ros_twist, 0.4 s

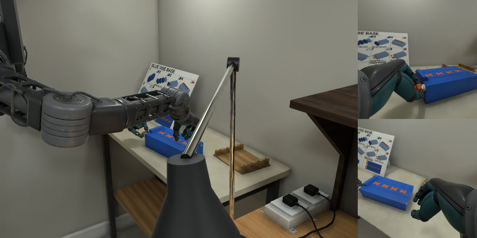R 609 -184 144, -14 35 -93, 93 36 0, 20, tips 15 29 124, 24 64 125, 6 64 125, -10 40 66. L 534 104 55, 52 -47 -72, -85 -38 -37, 8, tips 15 -30 124, 16 -60 126, 6 -44 69, -10 -40 61. Base. Camera 271 -1178 595, 29 89 -34, 95 -31 0

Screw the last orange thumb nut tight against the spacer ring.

right_twist: {linear: {x: 0.000, y: 0.000, z: 0.000}, angular: {x: 0.00, y: 0.00, z: 0.00}}
right_gripper: {position: 0.021}
right_thumb: {thumb_x: 0.000, thumb_y: 0.000, thumb_z: 0.000}
right_index: {index_x: 0.000, index_y: 0.000, index_z: 0.000}
right_middle: {middle_x: 0.000, middle_y: 0.000, middle_z: 0.000}
right_ring: {ring_x: 0.000, ring_y: 0.000, ring_z: 0.000}
left_twist: {linear: {x: -0.005, y: -0.001, z: -0.003}, angular: {x: 0.19, y: -0.41, z: 0.00}}
left_gripper: {position: 0.009}
left_thumb: {thumb_x: -0.003, thumb_y: 0.039, thumb_z: 0.010}
left_index: {index_x: -0.005, index_y: -0.040, index_z: 0.012}
left_middle: {middle_x: 0.000, middle_y: -0.001, middle_z: 0.004}
left_ring: {ring_x: 0.000, ring_y: 0.000, ring_z: 0.003}
cmd_vel: {linear: {x: 0.000, y: 0.000}, angular: {z: 0.000}}
